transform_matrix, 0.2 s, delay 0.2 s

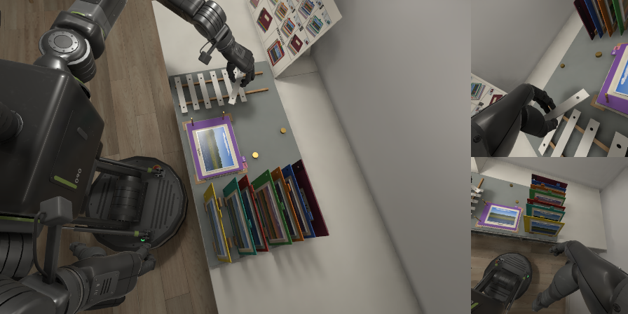R 251 -189 1104, -43 22 -88, 90 -1 -44, 96, tips 15 -12 123, 23 106 124, 6 106 125, -10 40 66, -22 39 60. L 458 360 898, 1 0 -100, -98 19 -1, 16, tips 15 -31 125, 24 -63 125, 6 -63 125, -10 -43 57, -22 -41 52. Base. Camera 426 -155 1592, 6 33 -94, 99 8 9
right matrix: 0.109 0.899 -0.425 0.251 0.975 -0.014 0.220 -0.189 0.191 -0.438 -0.878 1.104; gripper: 0.096; thumb: 0.015 -0.012 0.123; index: 0.023 0.106 0.124; middle: 0.006 0.106 0.125; ring: -0.010 0.040 0.066; little: -0.022 0.039 0.060
left matrix: -0.190 -0.982 0.006 0.458 -0.982 0.190 0.002 0.360 -0.003 -0.006 -1.000 0.898; gripper: 0.016; thumb: 0.015 -0.031 0.125; index: 0.024 -0.063 0.125; middle: 0.006 -0.063 0.125; ring: -0.010 -0.043 0.057; little: -0.022 -0.041 0.052
base: 0.000 0.000 0.000

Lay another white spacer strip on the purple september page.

right middle: 0.005 0.106 0.125; ring: -0.010 0.040 0.067; little: -0.021 0.038 0.060
left matrix: -0.487 -0.873 -0.001 0.435 -0.873 0.487 0.001 0.322 0.000 0.002 -1.000 0.904; gripper: 0.001; thumb: 0.015 -0.039 0.123; index: 0.024 -0.059 0.125; middle: 0.006 -0.060 0.124; ring: -0.010 -0.043 0.056; little: -0.021 -0.041 0.052
